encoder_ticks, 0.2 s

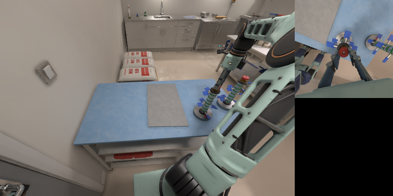R joints 65 33 36 75 -19 78 117, 443 -366 284, 0 0 -100, 55 -83 0, 33. Torso joints 342. Base. Camera 1 123 681, 70 -10 -71, -15 -99 0
2783,2420,2458,2902,1837,2936,3384,33,342,0,0,2048

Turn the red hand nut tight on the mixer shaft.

2781,2418,2455,2905,1834,2932,3391,52,342,0,0,2048
